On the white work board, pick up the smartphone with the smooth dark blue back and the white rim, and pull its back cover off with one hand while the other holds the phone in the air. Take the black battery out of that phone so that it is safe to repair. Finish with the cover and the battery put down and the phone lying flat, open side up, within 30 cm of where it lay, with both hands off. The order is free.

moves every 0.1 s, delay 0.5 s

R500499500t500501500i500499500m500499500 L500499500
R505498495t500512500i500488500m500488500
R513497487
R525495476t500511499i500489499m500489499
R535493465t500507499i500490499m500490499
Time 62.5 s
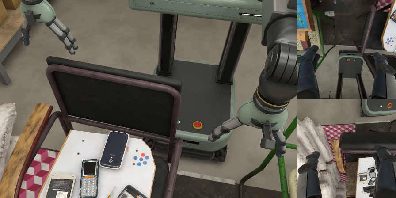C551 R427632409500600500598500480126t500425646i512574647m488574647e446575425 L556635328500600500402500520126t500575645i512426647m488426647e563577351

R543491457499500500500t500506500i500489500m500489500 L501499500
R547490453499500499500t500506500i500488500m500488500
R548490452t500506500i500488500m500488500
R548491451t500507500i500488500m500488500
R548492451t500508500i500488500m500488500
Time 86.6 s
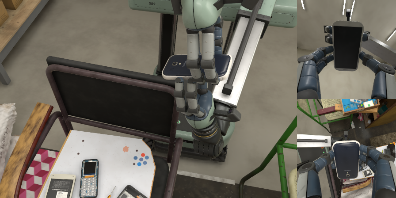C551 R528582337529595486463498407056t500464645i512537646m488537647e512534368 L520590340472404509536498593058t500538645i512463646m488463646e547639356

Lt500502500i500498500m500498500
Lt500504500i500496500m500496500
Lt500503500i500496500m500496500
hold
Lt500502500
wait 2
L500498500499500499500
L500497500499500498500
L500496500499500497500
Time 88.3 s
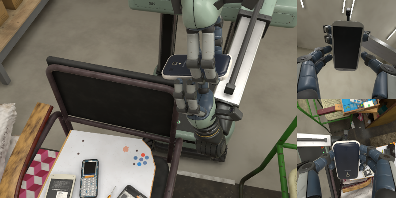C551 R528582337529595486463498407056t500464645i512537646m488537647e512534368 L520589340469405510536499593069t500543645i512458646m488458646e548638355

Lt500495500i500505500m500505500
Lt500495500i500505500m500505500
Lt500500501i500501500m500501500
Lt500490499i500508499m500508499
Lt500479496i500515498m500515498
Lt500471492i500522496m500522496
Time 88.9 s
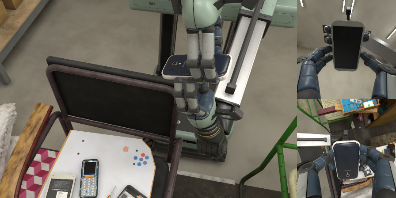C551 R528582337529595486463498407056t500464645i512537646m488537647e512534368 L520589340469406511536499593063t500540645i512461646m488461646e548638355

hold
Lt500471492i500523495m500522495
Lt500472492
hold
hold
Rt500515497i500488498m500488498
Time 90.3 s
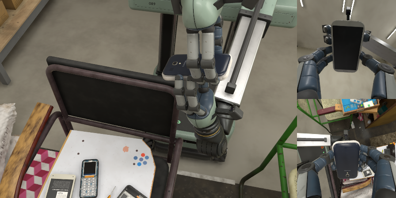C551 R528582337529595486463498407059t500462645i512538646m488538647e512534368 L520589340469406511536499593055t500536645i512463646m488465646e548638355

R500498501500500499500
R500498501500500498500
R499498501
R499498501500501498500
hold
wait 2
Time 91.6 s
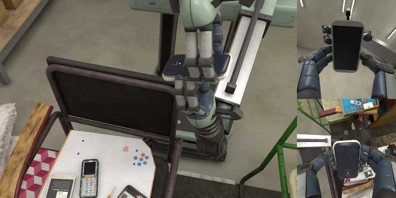C551 R528581337531594486462499408066t500458645i512541646m488541647e510534368 L520589340469406511536499593055t500536645i512463646m488465646e548638355

Rt500508499i500495499m500495499
Rt500510499i500493499m500493499
Rt500509499
Rt500510499i500493500m500492499
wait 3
R500498500
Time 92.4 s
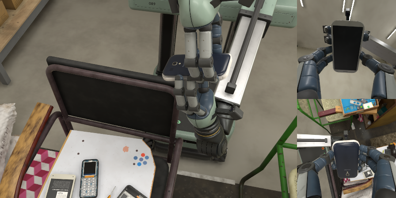C551 R527581337531594486462499408058t500462645i512537646m488537647e510534368 L520589340469406511536499593055t500536645i512463646m488465646e548638355

hold
R500497500
R499497501
R499497501
hold
R500498500
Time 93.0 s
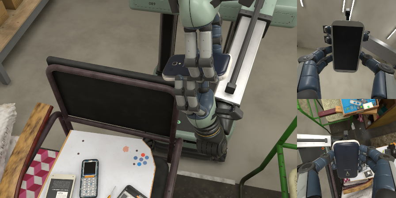C551 R527581337531594486462499408057t500463645i512537647m488537647e510534368 L520589340469406511536499593055t500536645i512463646m488465646e548638355

hold
hold
Rt500504500i500497500m500497500
Rt500499500i500501500m500501500
Rt500497500i500503500m500503500
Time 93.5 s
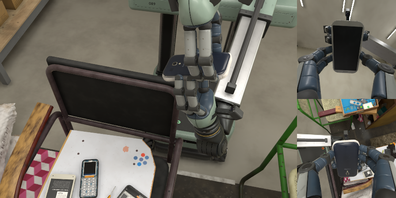C551 R527580337531594486462499408057t500463645i512537647m488536647e510533368 L520589340469406511536499593055t500536645i512463646m488465646e548638355

Rt500496500i500505500m500505500
Rt500496500
Rm500504500
Rm500502500
hold
hold
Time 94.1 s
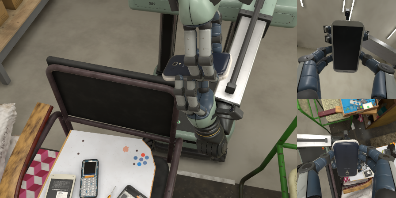C551 R527580337531594486462499408059t500461646i512537647m488537647e510533368 L520589340469406511536499593055t500536645i512463646m488465646e548638355

R501501500499499499500
R502503500499499498500
R502504500499499498500
R502504500499499498500
hold
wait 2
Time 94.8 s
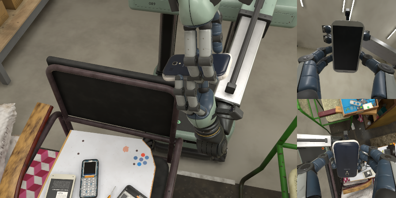C551 R527580337532594486462498407066t500458646i512541647m488541647e510533368 L520589340469406511536499593055t500536645i512463646m488465646e548638355

hold
Rt500510500i500490500m500490500
Rt500507499i500495499m500495499
Rt500504500m500496500
Rt500507499i500495499m500495500
Rt500518496i500486498m500487498
Rt500528492i500479496m500479496
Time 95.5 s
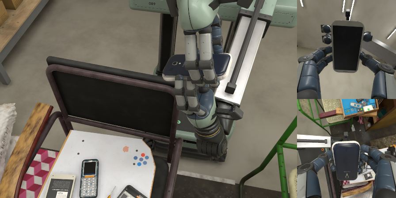C551 R528582336534593485463498407066t500458646i512541647m488541647e509535368 L520589340469406511536499593055t500536645i512463646m488465646e548638355

Rt500528492i500478495m500478495
Rt500529492i500477495m500477495
hold
hold
Lt500485497i500512498m500511498
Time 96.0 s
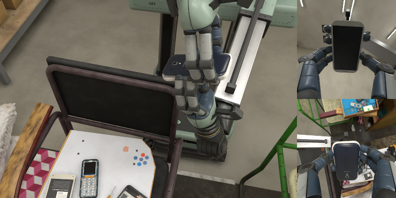C551 R528582337534593485463498407058t500462645i512537647m488537647e509535368 L520589340469406511536499593055t500536645i512463646m488465646e548638355

Lt500499500i500501500m500501500
Lt500502500i500498500m500498500
Lt500504500i500496500m500496500
Lt500506500i500495500m500494500
Lt500506500i500494500
Lt500504500i500498500
Lt500501500m500499500
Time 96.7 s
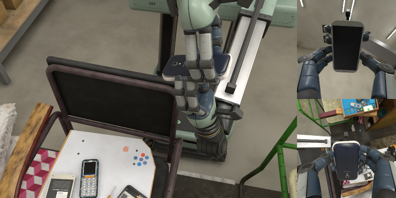C551 R528582337534593485463498407056t500463645i512536646m488536646e509535368 L520589340469406511536499593058t500537645i512462646m488463646e548638355

L500500500500500499500
L501502500500500498500
L502503499499500496500
L503504499499500495500
L502503498499499496500
L502502499
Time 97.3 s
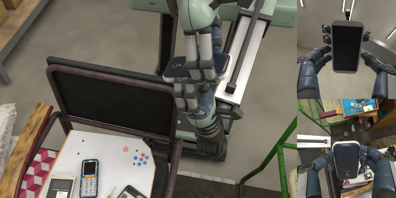C551 R528582336534593485463498407056t500463645i512536646m488536646e509535368 L520588340469406511536499593070t500544645i512457646m488457646e548637355

hold
hold
hold
Lt500495500i500505500m500505500
hold
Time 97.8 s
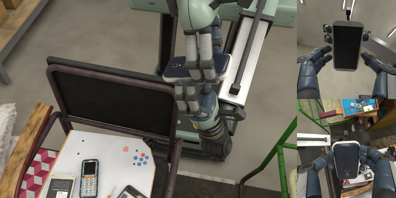C551 R528582336534593485463498407056t500463645i512536646m488536646e509535368 L520590340464407511536498593070t500544645i512457646m488457646e551638354

Lt500495500i500505500m500505500
Lt500499500i500505500m500505500
Li500501500m500500501
Lt500489499i500507499m500507499
Lt500478496i500515498m500515498
Lt500471493i500521496m500522496
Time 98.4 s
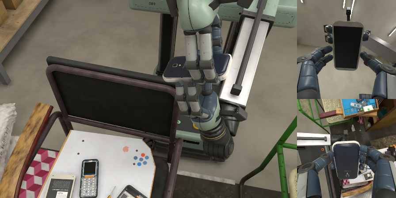C551 R528582336534593485463498407056t500463645i512536646m488536646e509535368 L520590339463408511535498594064t500541645i512460646m488460646e552638354

Li500521496m500522496
Lt500471492i500523495m500523495
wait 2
Rt500524494i500480496m500480496
Rt500522495i500482497m500482496
Rt500520496i500484498m500483497
R501498500t500519496m500484497
R502497500t500518497i500486498m500485498
R504496499t500517497m500486498
R505495499
R506494499t500516497i500487498
R506494499 L498500501
Rm500487497
hold
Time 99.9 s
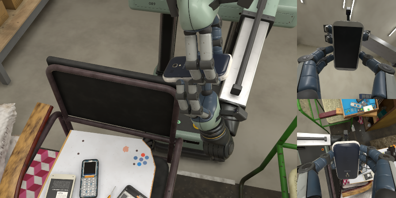C551 R528582336534593485463498407057t500463645i512537647m488536647e509535368 L521590339464408511535498594058t500538645i512463646m488463646e552638354

hold
Rt500514498i500489499m500488498
Rt500512498i500490499m500490498
Rt500511499i500491499
Rt500510499i500492499m500491499
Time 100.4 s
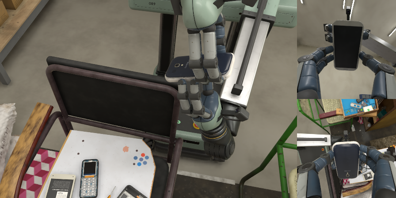C551 R529581336533593485463498407057t500463645i512537647m488537647e510534368 L521590339464407511535498594058t500538645i512463646m488463646e552638354

Rt500509499
Rt500508499i500494499m500491499
Rm500492499
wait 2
R501499500t500507499
R499499501
R498500501
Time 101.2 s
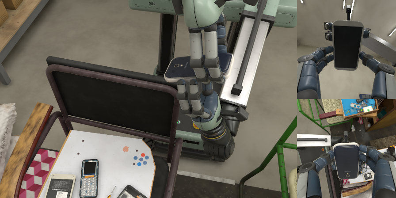C551 R529580336533593485463498407057t500463646i512536647m488537647e510534368 L521590339464407511535498594058t500538645i512463646m488463646e552638354

R498500501
R498500501
hold
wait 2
R499499501i500495500m500493499
R498498502t500506499i500496500m500494499
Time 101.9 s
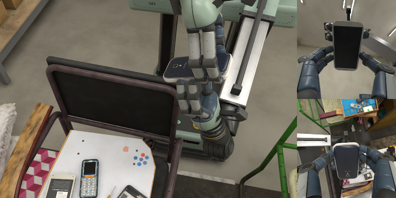C551 R529581336534593485463498407057t500463646i512536647m488537647e510534368 L521590339464408511535498594058t500538645i512463646m488463646e552638354

R497498502t500505499m500495499
R496498502t500504499i500497499
R495498502m500495499
R495498502i500497500
R496497502t500504500
R498496501m500496500
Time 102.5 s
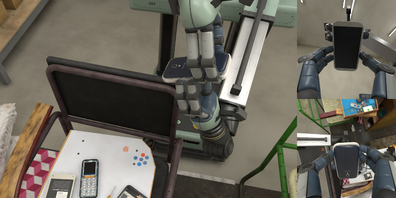C551 R528581336534593485463498407058t500463646i512537647m488537647e509534368 L520590339463408511535498594058t500538645i512463646m488463646e552638354

R499496501
Ri500497499
Rm500496500
R500498500
Rt500503500i500499500
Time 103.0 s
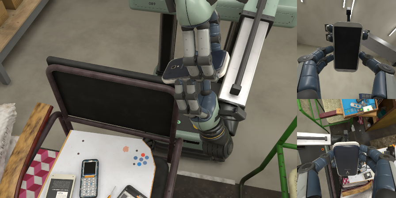C551 R527580337534593485464498407058t500462646i512537647m488537646e508534369 L520591340463408511535498594058t500538645i512463646m488463646e551638354

Rt500503500i500498500m500498500
Rt500499500i500500501m500500501
Rt500499500m500501500
Ri500501500m500501500
hold
